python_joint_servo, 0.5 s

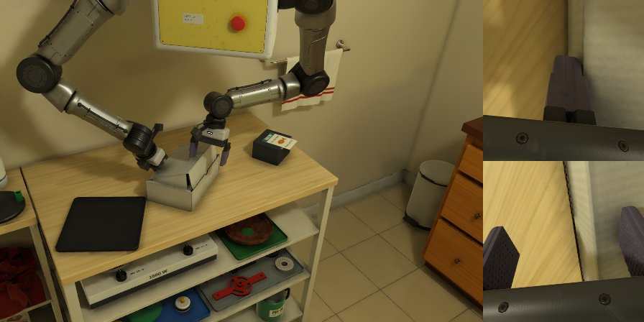R joints 35 10 -122 112 36 -71 -49, 27 27 148, -29 11 -95, 20 98 5, 94. L joints -23 47 -70 107 -46 -47 -97, 55 204 70, 47 -18 -87, -36 -93 0, 0. Torso joints 755. Base. Camera -1137 -192 912, 83 8 -55, 13 -99 5
right.servo_j([0.611, 0.167, -2.125, 1.959, 0.632, -1.238, -0.849])
right.gripper.move(0.094)
left.servo_j([-0.406, 0.820, -1.214, 1.869, -0.797, -0.815, -1.694])
left.gripper.move(0.000)
torso.move(0.755)
base.move(0.000, 0.000, 0.000)

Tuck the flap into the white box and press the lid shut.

right.servo_j([0.572, 0.256, -2.136, 1.953, 0.350, -0.953, -0.901])
right.gripper.move(0.054)
